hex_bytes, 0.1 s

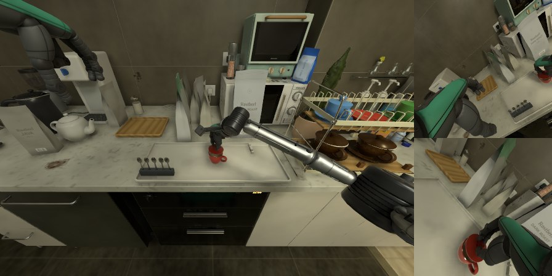R 39 370 459, 0 99 12, -28 -11 95, 10, tips 15 33 124, 23 57 125, 7 58 126, -10 43 56, -22 42 51. L -247 73 282, -1 98 17, 0 17 -98, 76, tips 15 -1 125, 24 -92 125, 7 -92 125, -10 -40 66, -21 -39 60. Base. Head 0 30. Camera 470, 0 59 81, 100 0 0

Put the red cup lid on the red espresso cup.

8097F881B800800800FFF80080080080080080080080080080080080080080080080080080080080080033F800800800800800800800800800800800800800800800800800800800800
